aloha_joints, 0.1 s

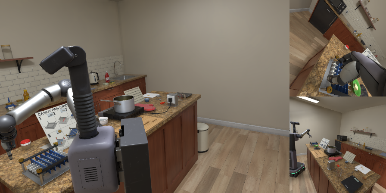R joints 152 40 37 118 -88 -83 115, 461 -206 215, 1 -1 -100, 55 -84 1, 26, tips 13 12 104, 13 65 105, 6 37 62, -9 34 55. Torso joints 826. Base. Camera -100 666 657, -8 -96 -26, -99 11 -8
[2.654, 0.704, 0.644, 2.068, -1.541, -1.451, 2.009, 0.33, 0.013, 0.012, 0.104, 0.013, 0.065, 0.105, 0.006, 0.037, 0.062, -0.009, 0.034, 0.055, 0.826, 0.000, 0.000, 0.000]

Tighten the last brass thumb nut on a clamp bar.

[2.639, 0.613, 0.707, 2.045, -1.428, -1.508, 2.113, 0.33, 0.013, 0.012, 0.104, 0.013, 0.065, 0.105, 0.006, 0.037, 0.062, -0.009, 0.034, 0.055, 0.826, 0.000, 0.000, 0.000]
